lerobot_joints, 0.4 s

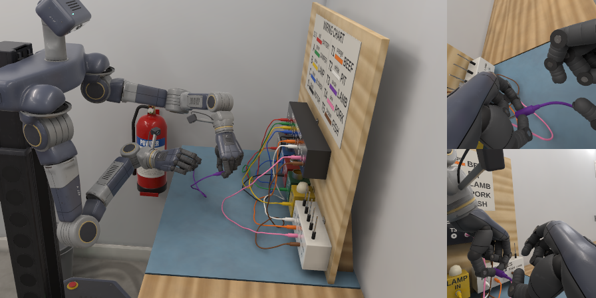R joints 26 20 -86 111 105 88 -71, 490 -76 193, 93 3 -37, 29 -67 68, 11, tips 18 28 106, 18 66 108, 6 44 75, -10 40 66, -22 39 60. L joints 9 81 -68 65 81 -72 -16, 563 -64 159, -1 3 -100, -39 92 3, 1, tips 18 -36 106, 18 -57 108, 7 -46 63, -10 -44 55, -22 -42 50. Torso joints 559. Base. Camera 567 -1238 786, -1 91 -41, 100 4 7
{"right_j1.pos": 25.7, "right_j2.pos": 20.0, "right_j3.pos": -85.6, "right_j4.pos": 111.0, "right_j5.pos": 104.9, "right_j6.pos": 87.9, "right_j7.pos": -71.2, "right_grip.pos": 12, "right_thumb_x.pos": 17.8, "right_thumb_y.pos": 28.3, "right_thumb_z.pos": 106.1, "right_index_x.pos": 17.8, "right_index_y.pos": 65.5, "right_index_z.pos": 107.6, "right_middle_x.pos": 6.3, "right_middle_y.pos": 43.5, "right_middle_z.pos": 74.6, "right_ring_x.pos": -10.2, "right_ring_y.pos": 39.9, "right_ring_z.pos": 65.9, "right_little_x.pos": -21.7, "right_little_y.pos": 38.7, "right_little_z.pos": 59.5, "left_j1.pos": 9.4, "left_j2.pos": 81.0, "left_j3.pos": -68.2, "left_j4.pos": 65.1, "left_j5.pos": 81.5, "left_j6.pos": -71.5, "left_j7.pos": -15.9, "left_grip.pos": 1, "left_thumb_x.pos": 18.2, "left_thumb_y.pos": -35.6, "left_thumb_z.pos": 106.4, "left_index_x.pos": 18.5, "left_index_y.pos": -56.9, "left_index_z.pos": 107.5, "left_middle_x.pos": 6.7, "left_middle_y.pos": -45.5, "left_middle_z.pos": 62.5, "left_ring_x.pos": -10.3, "left_ring_y.pos": -43.7, "left_ring_z.pos": 55.4, "left_little_x.pos": -22.1, "left_little_y.pos": -42.0, "left_little_z.pos": 50.5, "t1.pos": 559.5, "forward.pos": 0.0, "left.pos": 0.0, "turn_left.pos": 0.0}

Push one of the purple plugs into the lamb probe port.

{"right_j1.pos": 27.8, "right_j2.pos": 19.4, "right_j3.pos": -86.8, "right_j4.pos": 111.6, "right_j5.pos": 104.8, "right_j6.pos": 87.0, "right_j7.pos": -71.0, "right_grip.pos": 12, "right_thumb_x.pos": 17.7, "right_thumb_y.pos": 28.8, "right_thumb_z.pos": 106.0, "right_index_x.pos": 17.8, "right_index_y.pos": 65.6, "right_index_z.pos": 107.6, "right_middle_x.pos": 6.2, "right_middle_y.pos": 43.5, "right_middle_z.pos": 75.1, "right_ring_x.pos": -10.2, "right_ring_y.pos": 40.0, "right_ring_z.pos": 65.9, "right_little_x.pos": -21.5, "right_little_y.pos": 38.7, "right_little_z.pos": 59.6, "left_j1.pos": 8.6, "left_j2.pos": 81.2, "left_j3.pos": -68.4, "left_j4.pos": 64.4, "left_j5.pos": 81.3, "left_j6.pos": -71.5, "left_j7.pos": -15.6, "left_grip.pos": 0, "left_thumb_x.pos": 18.3, "left_thumb_y.pos": -42.3, "left_thumb_z.pos": 103.6, "left_index_x.pos": 19.5, "left_index_y.pos": -49.7, "left_index_z.pos": 103.3, "left_middle_x.pos": 6.7, "left_middle_y.pos": -45.6, "left_middle_z.pos": 62.4, "left_ring_x.pos": -10.4, "left_ring_y.pos": -43.9, "left_ring_z.pos": 55.0, "left_little_x.pos": -21.7, "left_little_y.pos": -42.0, "left_little_z.pos": 50.5, "t1.pos": 559.5, "forward.pos": 0.0, "left.pos": -26.4, "turn_left.pos": -0.1}
